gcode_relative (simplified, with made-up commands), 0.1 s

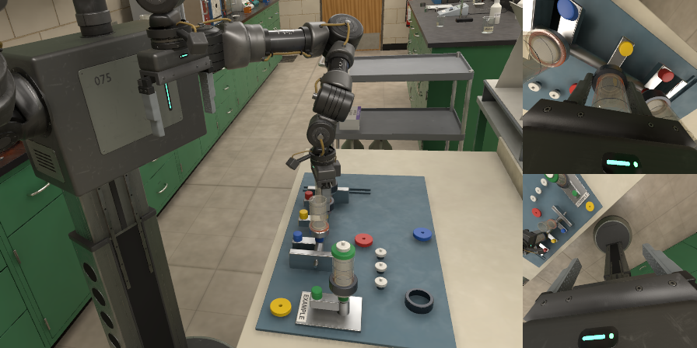R 315 -33 494, 0 0 -100, 0 -100 0, 110. L 333 377 112, 0 0 -100, -67 74 0, 58. Camera 873 -485 738, -58 67 -46, 78 62 -9

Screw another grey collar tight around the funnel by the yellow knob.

T2 G91 G1 X-0.1 Y0.1 Z0.5 A0.0 B0.0 C0.7 S73.5
